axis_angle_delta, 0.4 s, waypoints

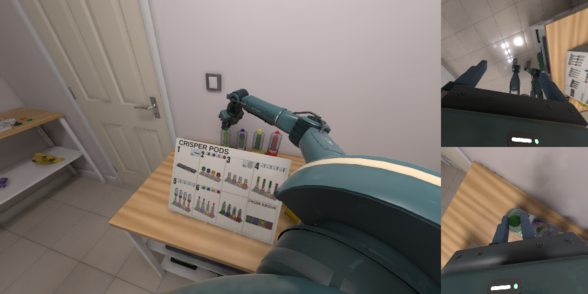R 605 -540 202, 49 -10 -87, -20 -98 1, 24. L 471 237 385, 0 0 -100, 0 -100 0, 110. Base. Head -41 36. Camera 93 -56 571, 61 -53 -58, -66 -75 0

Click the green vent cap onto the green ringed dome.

right position: -0.1 0.0 -2.4; rotation: 0.05 0.99 0.08 1.3; gripper: 1.4
left position: 0.2 -0.1 0.0; rotation: 0.59 0.81 0.03 0.2
base: 0.0 0.0 0.0
head: -0.1 0.0
